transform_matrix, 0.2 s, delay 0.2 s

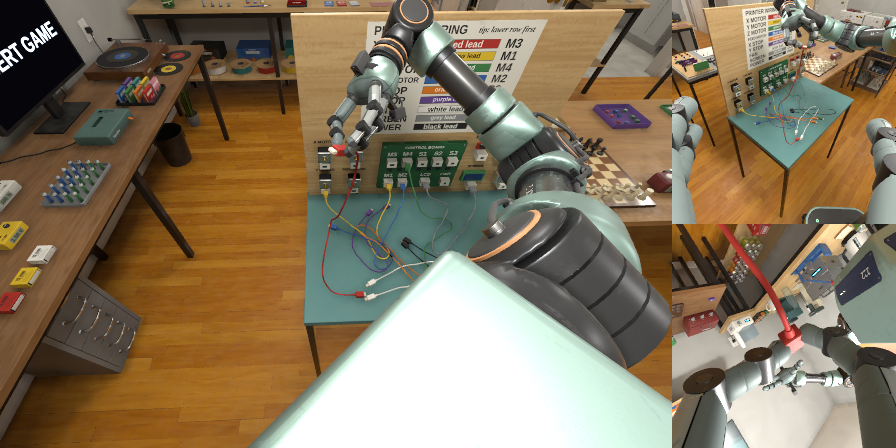R 380 -313 535, -25 89 -39, -87 -4 49, 20, tips 0 -4 142, 12 19 148, -12 47 149. L 431 127 617, 0 -96 -29, -100 0 0, 126, tips 0 75 145, 12 -74 147, -12 -74 147. Base. Camera 109 -53 809, 45 -42 -78, -68 -73 0
right matrix: -0.419 -0.872 -0.253 0.380 -0.459 -0.037 0.887 -0.313 -0.783 0.488 -0.385 0.535; gripper: 0.020; thumb: 0.000 -0.004 0.142; index: 0.012 0.019 0.148; middle: -0.012 0.047 0.149
left matrix: 0.003 -1.000 -0.001 0.431 -0.290 0.000 -0.957 0.127 0.957 0.003 -0.290 0.617; gripper: 0.126; thumb: 0.000 0.075 0.145; index: 0.012 -0.074 0.147; middle: -0.012 -0.074 0.147
base: 0.000 0.000 0.000

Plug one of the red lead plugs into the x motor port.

right matrix: -0.425 -0.874 -0.237 0.380 -0.449 -0.024 0.893 -0.308 -0.786 0.486 -0.382 0.554; gripper: 0.005; thumb: 0.000 0.016 0.130; index: 0.012 -0.014 0.132
left matrix: 0.003 -1.000 -0.001 0.431 -0.289 0.000 -0.957 0.127 0.957 0.003 -0.289 0.617
